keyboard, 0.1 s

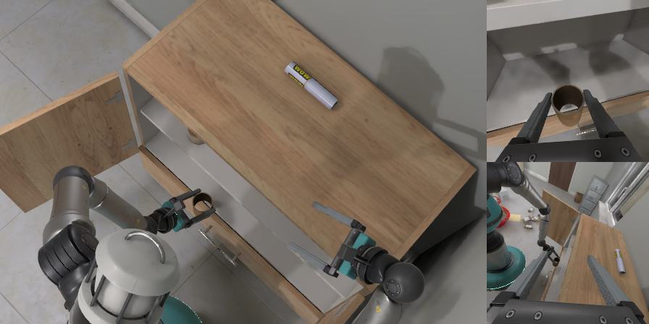R 190 1177 300, -63 54 56, 51 -26 82, 80. L -16 1747 516, 68 54 50, 60 0 -80, 62. Camera 2166, 5 94 34, 100 -6 0

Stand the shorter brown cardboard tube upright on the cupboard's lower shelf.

L> d13 f5 w10 q2 x1
